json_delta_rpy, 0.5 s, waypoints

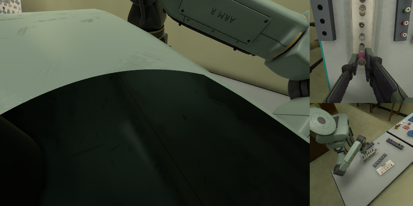R 331 329 197, 0 0 -100, 86 52 0, 14. Base. Head 60 49. Camera 195 68 478, 33 57 -76, 87 -50 0

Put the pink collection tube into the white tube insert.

{"arm": {"position": {"x": 1.2, "y": 0.5, "z": -10.8}, "rotation": {"roll": 0.1, "pitch": -0.1, "yaw": -0.2}, "grip": 0.10}, "base": {"forward": -0.3, "left": 0.4, "turn_left": 0.0}}
